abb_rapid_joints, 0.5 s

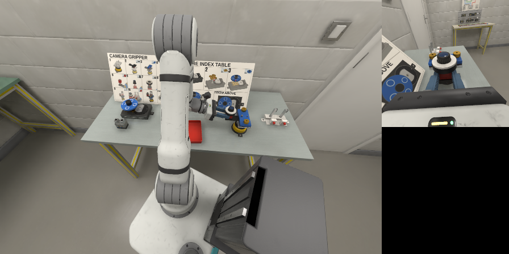R joints 66 29 131 -83 75 158, 20 -442 115, -88 -37 -28, -39 92 0, 29. Torso joints 407. Base. Head -62 52. Camera -41 84 632, 29 -54 -79, -88 -47 0
MoveAbsJ [66.3,28.7,130.6,-83.3,75.1,158.3], vmax, fine, tool0;
g_MoveTo 29.1;
Set_torso [407.2];
Set_base [0.0,0.0,0.0];
Set_head [-62.1,51.9];

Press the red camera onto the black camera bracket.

MoveAbsJ [66.3,30.3,130.4,-83.7,74.9,159.7], vmax, fine, tool0;
g_MoveTo 0.0;
Set_base [0.1,0.0,0.0];
